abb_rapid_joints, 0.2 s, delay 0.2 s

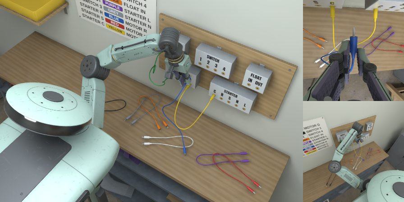R joints -38 116 54 93 -113 -104 -70, 667 -160 377, 23 -21 -95, 0 -98 21, 11. Torso joints 620. Base. Camera -202 -593 1410, 52 37 -77, 56 -83 -1
MoveAbsJ [-38.0,115.9,54.3,93.3,-113.2,-104.0,-70.4], vmax, fine, tool0;
g_MoveTo 10.7;
Set_torso [620.4];
Set_base [0.0,0.0,0.0];

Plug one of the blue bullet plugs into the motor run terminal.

MoveAbsJ [-41.0,115.6,61.2,101.7,-109.8,-108.0,-68.6], vmax, fine, tool0;
g_MoveTo 0.0;
Set_base [0.3,-0.1,0.0];
